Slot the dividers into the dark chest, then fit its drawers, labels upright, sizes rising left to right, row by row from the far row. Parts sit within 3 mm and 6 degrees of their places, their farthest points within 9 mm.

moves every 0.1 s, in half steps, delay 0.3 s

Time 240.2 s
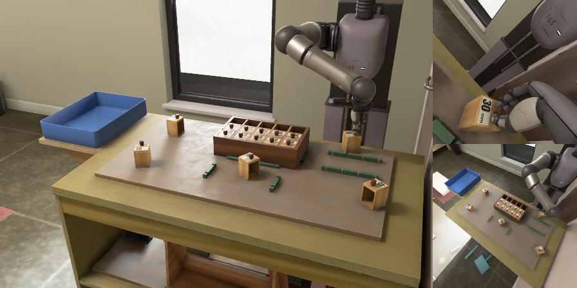C527 R608659573500600500540500592008t513527605i520547606m505549606r492534555e554591600

Rt502519493i498492497m499491496
R502492502
R502480502t502517494m500491496r500500498
R502454500r500500498
R502424500r500500498
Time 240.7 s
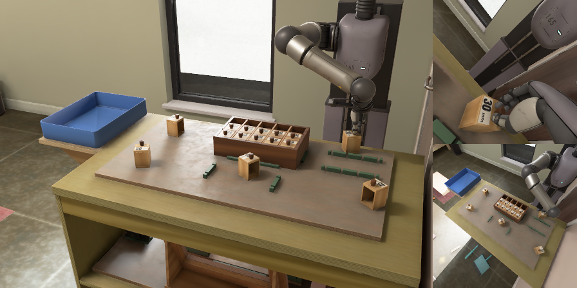C527 R608660573500600500540500592006t513530604i520547605m505549605r492534552e554591600

R494398500500508500500
R482382503500522500500t501516494r500500498e470450536
R466392504500542500500
R450418507500560500500
R438448506500576500500r500501498
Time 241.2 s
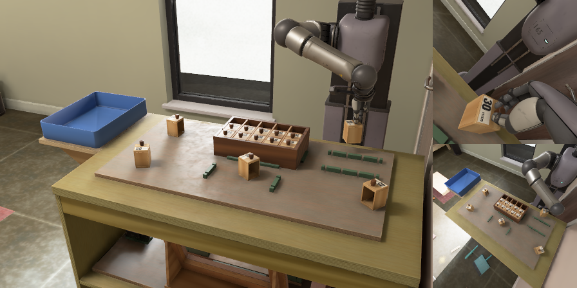C527 R607645573500600500544500590006t513530604i520547605m505549605r492534550e552583603

R434472506500582500500
R432486506500586500500
R434494506500586500500
R432496506500586500500
R432498506500584500500
